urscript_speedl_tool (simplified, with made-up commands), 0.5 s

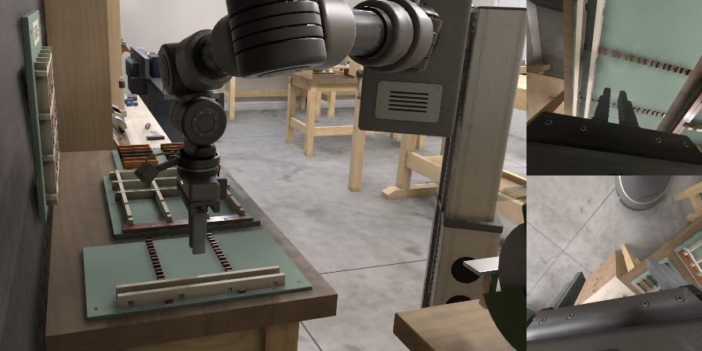R 46 173 1638, 0 100 0, -21 0 -98, 110. L -94 382 827, 0 100 0, -32 -1 95, 15. Camera 437, 1 30 95, 100 -4 0

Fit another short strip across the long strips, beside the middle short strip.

right: speedl(in_tool([0.000, 0.000, 0.000, 0.00, 0.00, 0.00]), a=5)
right: rq_move(0)
left: speedl(in_tool([0.005, -0.075, 0.030, 0.00, 0.00, 0.00]), a=5)
left: rq_move(220)
